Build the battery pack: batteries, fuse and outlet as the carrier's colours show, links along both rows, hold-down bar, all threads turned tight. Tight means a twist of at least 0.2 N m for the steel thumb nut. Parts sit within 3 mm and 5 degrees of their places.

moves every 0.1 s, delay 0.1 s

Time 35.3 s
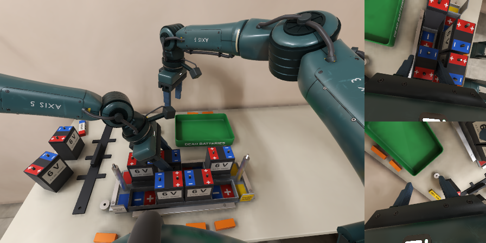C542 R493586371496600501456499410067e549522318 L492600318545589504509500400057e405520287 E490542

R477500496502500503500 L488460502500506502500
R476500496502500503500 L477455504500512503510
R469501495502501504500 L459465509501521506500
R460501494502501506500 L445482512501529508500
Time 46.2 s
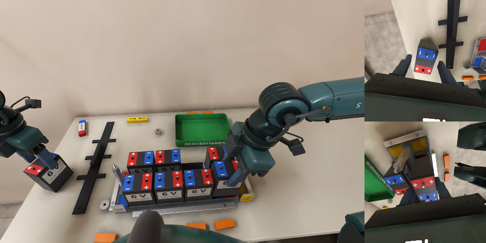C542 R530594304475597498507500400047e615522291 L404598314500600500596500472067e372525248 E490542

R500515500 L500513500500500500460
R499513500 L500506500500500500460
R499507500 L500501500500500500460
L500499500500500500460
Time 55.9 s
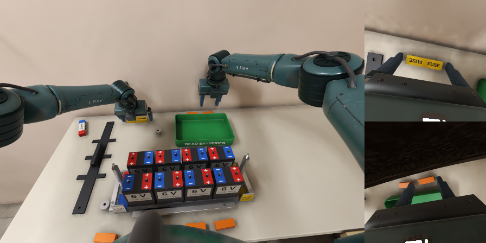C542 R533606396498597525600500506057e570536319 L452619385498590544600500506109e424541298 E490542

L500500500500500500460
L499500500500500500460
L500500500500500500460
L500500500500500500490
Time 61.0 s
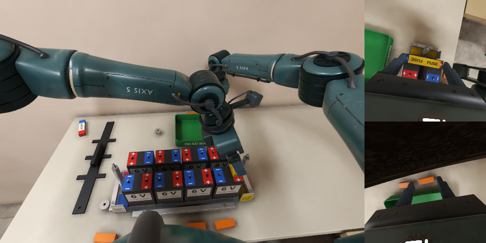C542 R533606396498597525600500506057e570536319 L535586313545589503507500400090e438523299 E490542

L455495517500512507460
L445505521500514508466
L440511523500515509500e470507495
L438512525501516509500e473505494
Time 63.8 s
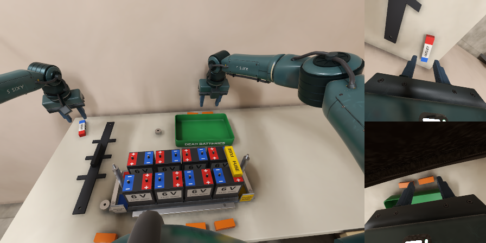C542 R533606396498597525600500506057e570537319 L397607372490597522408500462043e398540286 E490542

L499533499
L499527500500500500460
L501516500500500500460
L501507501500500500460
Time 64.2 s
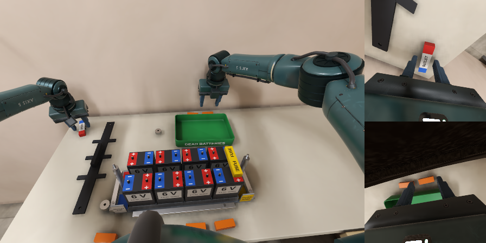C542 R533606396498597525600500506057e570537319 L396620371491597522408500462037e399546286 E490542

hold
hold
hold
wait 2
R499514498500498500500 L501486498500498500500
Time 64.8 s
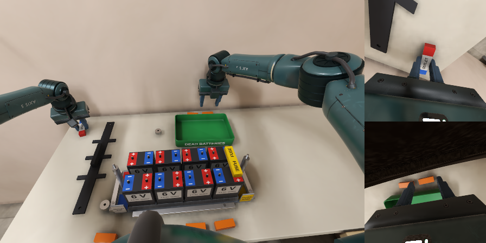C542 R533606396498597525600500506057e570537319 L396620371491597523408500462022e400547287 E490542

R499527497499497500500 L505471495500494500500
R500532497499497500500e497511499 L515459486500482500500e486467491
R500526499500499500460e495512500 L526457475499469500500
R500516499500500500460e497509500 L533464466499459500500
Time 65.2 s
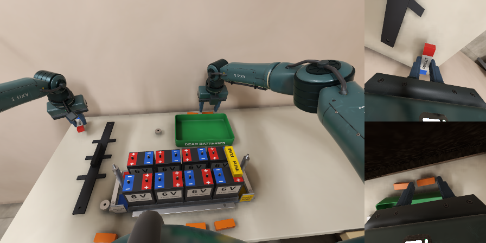C542 R532615395497597524600500510057e569540319 L399610369488597522413501451022e396539284 E490542

R500507499500500500460e501506499 L536476463499455500500
R500503500500500500490 L540484460499451500500
R500503500500500500490 L542484460499449500500
R500503500500500500490 L545483459499448500500
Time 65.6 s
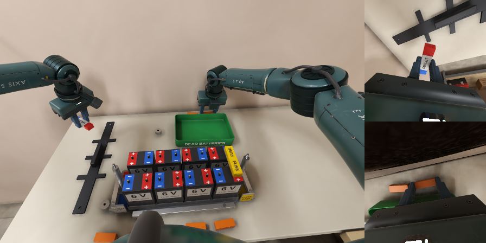C542 R532618395497597524600500510050e569543319 L414599354478597511458501409022e395528282 E490542

L546483458500448500500
L546484458500448500500
L546484458499448499500
L547484459499448499500e509487503
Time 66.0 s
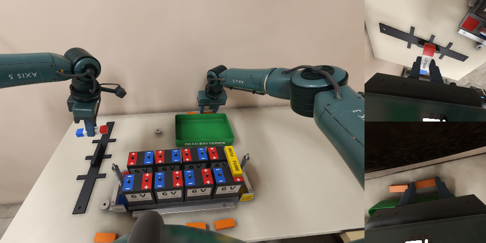C542 R532618395497597524600500510049e568543319 L432591337476597494530502405022e398522284 E490542

L548483460499449500500
L545484462499451500500
L543486464499454499500
L539489468499459499500
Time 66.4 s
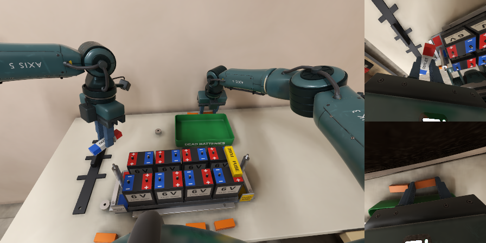C542 R532618395497597524600500510049e568543319 L451585321487597480586501448022e401518284 E490542

L536493472499463499500
L527501479499471500500e504492499
L520509485500479500500
L511509492500488500500
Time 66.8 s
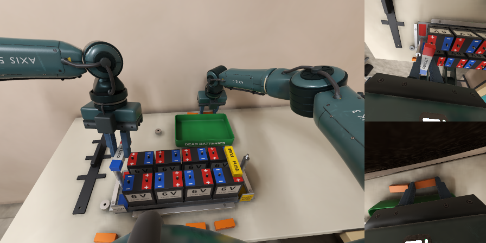C542 R532618395497597524600500510049e568543319 L465582309499597476600500498022e403514284 E490542

hold
L501501501
hold
hold
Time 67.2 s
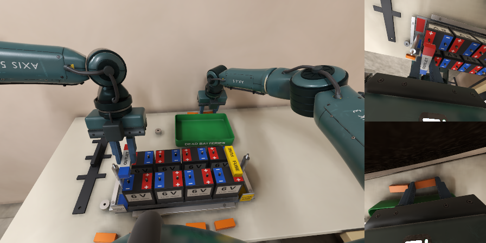C542 R532618395497597524600500510049e568543319 L468584307502597476600500509022e403514284 E490542

hold
L499509501500500499500
L499518501
L499520501
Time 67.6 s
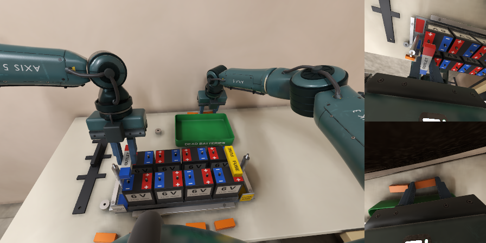C542 R532618395497597524600500510049e568543319 L468587307502597476600500509022e403514284 E490542

L500515501
L501512500501500500500
L501511500
L500507500
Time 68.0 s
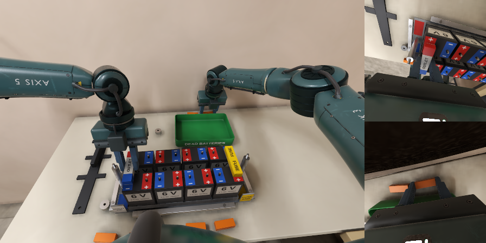C542 R532618395497597524600500510049e568543319 L468593307503597477600500509022e403518286 E490542

hold
hold
R501490499 L500502501500500500511
R500475497 L500501501
R499457490
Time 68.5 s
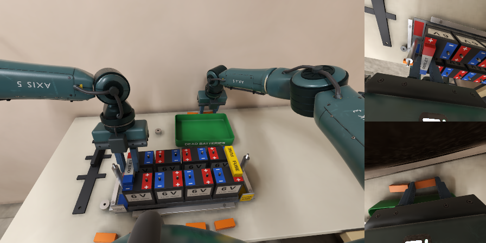C542 R532617395497597524600500510049e569542319 L468594307502597477600500509022e403518286 E490542

R496451478 L500497499
R494456462 L500486498500501500500
R493468449 L500475496501504500500
R492478439499501499500e529472485 L502469489503516500500
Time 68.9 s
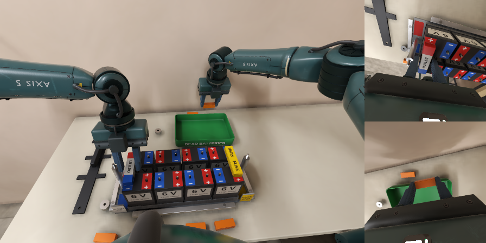C542 R531599386497597524600501510049e579530316 L468592307502597476600500508033e403517285 E490542

R491485437e524476485 L504470479505528500506
R491488436e520481486 L506486472506538499500
R491488436499501500500e518484487 L507503468507544498500
R491488436e512486489 L508514467506546497500
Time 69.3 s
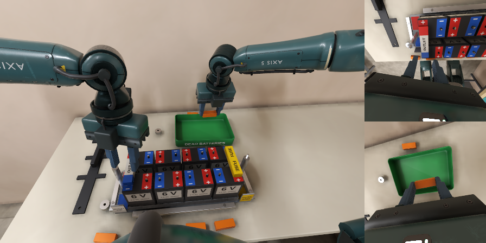C542 R527592361498597524600500509049e590520310 L469581299496599484596500473039e403511283 E490542

R491488437e509486490 L509517467506545495500
R491489440 L510523467505545494500
R492490445499501500500 L510529468504544494500e505513508
R493492458 L509538474502535495500e508520512
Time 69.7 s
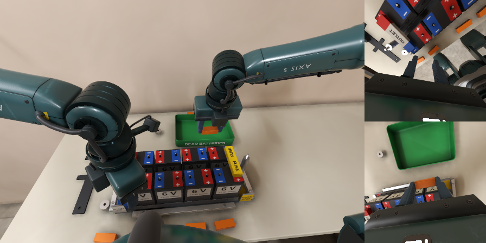C542 R522587335498597524600501508049e594514306 L473588285495600496559500419039e403514284 E490542

R495495470 L506544482501524496500
R497498485 L503539490501512498500
R499500495 L501527496500505499500
L501513499
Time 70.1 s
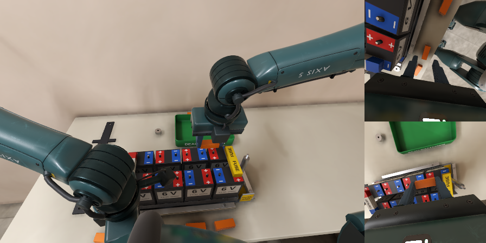C542 R520585321498597523600501507049e593511305 L476605277500600500525500403039e407524289 E490542

L500505500
hold
hold
R499507500501500500500 L500513501500501500500
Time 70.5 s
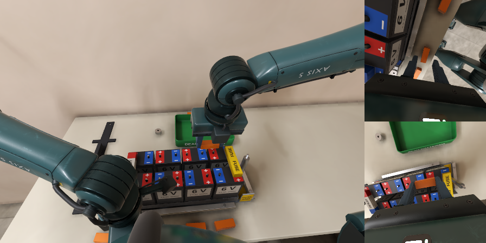C542 R520585321498597523600501507049e593511305 L476608276500600500523500403039e407526290 E490542

R499514499 L499525501501502500500
R499516499 L499530500500502500500
R500512500 L500525500500501500462
R500510500 L500516500
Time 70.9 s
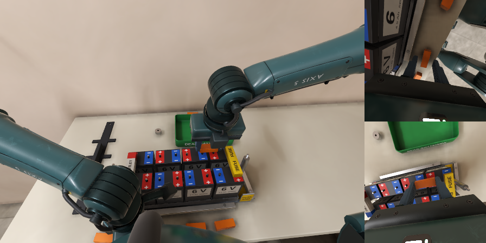C542 R520589321498597524600501507049e592513306 L476616277500600500521500402039e408532291 E490542

R500509500 L500507500
R500506500 Le504497501
hold
hold
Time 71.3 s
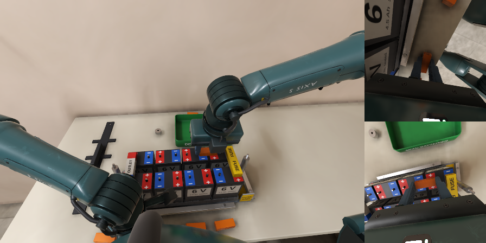C542 R520593321498597524600501507049e592515307 L476621277500600500521500402018e409535292 E490542

R500502500500500499500
hold
hold
R500501500500500500511 L500485500
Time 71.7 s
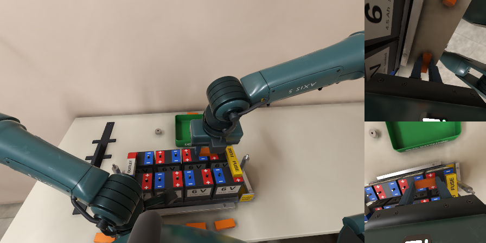C542 R520593321498597524600500507049e592515307 L476621277500600500521500402018e409534292 E490542

L500468500
R500499500 L500450500
R500496500 L500440503500501501500
R502484500500501500500 L502437514500502501500
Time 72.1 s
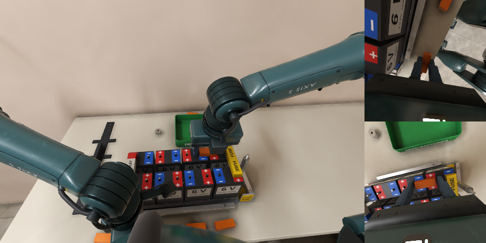C542 R520593321498597524600501507060e592515307 L476609277500600500521500402018e407526290 E490542

R507473499499505500478 L505443528499503501500
R525468495497517500500e520486480 L509462547499504500500
R544472490495530500500e534490471 L511482562500505500500
R559488487494541501500 L512496567500506500500
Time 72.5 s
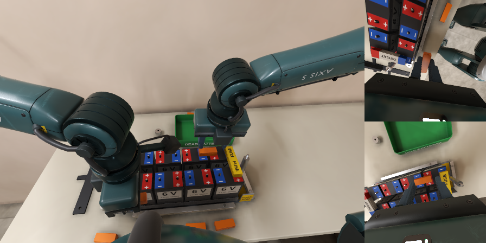C542 R524584321500597523600501497046e596511303 L478587288500600500517500401018e405515286 E490542

R564505485493546502500 L511501563500506500500e519507513
R567515484493548503500 L508503551500504500500
R566518484493548504500 L505503535501503500500
R564522485494547505500 L503502518
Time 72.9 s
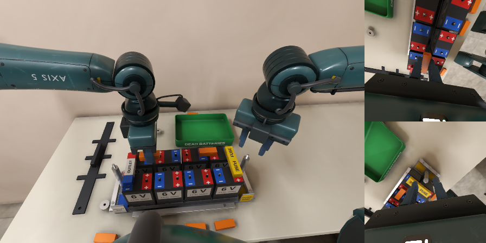C542 R549583314507599511579501439038e617517287 L482586313500600499510499400018e412518290 E490542

R560526486496545506500
R549536489497536505500
R536545492498527503500
R521542496499516501500
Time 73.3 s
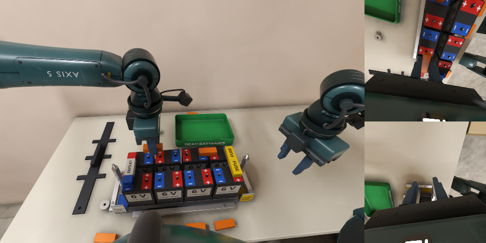C542 R573594309501600501530501405038e632538262 L482586317500600500508500400018e413519291 E490542

R509531498
R503516500
hold
R500501500
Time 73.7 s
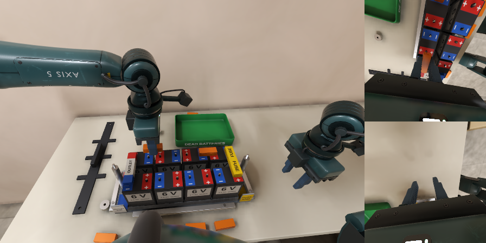C542 R579607307500600500516500401038e633542256 L483586317500600500508500400018e413519291 E490542

hold
R499497500 L500502500
R499485500 L500508500
R497472500500501499500 L499515500
R488461500501501497500 L499516500
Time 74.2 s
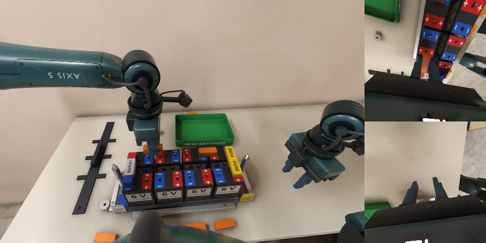C542 R578605307500600500516500401038e633542256 L483588317500600500508500400018e413519291 E490542

R476457500501500494500 L499513500
R460468498501500491500 L500511500
R448484495501500488500e466458574 L500510500
R444494489501500487500 L500507500
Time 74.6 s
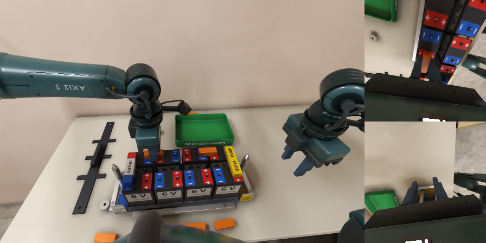C542 R569589307508600502515501401038e629534269 L482593317500600500508500400018e413522292 E490542

R443496483502500487500
R447495475503500487500
R450495466502500487500
R457501462502500488500
